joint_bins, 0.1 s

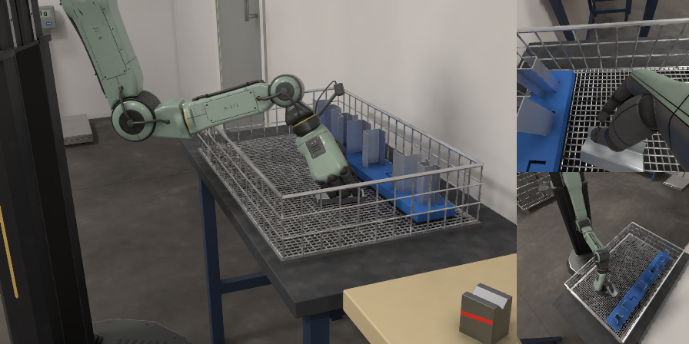R joints -4 8 97 -14 -76 97, 663 19 67, 46 44 -78, 22 -90 -38, 5, tips 20 39 149, 21 74 150, 8 52 90, -13 48 79. Torso joints 649. Base. Camera 709 -1371 644, -17 92 -36, 98 17 -4

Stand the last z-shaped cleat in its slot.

127 129 123 127 132 130 11 128 128 128 128 128 128 128 128 128 128 128 128 128 128 128 128
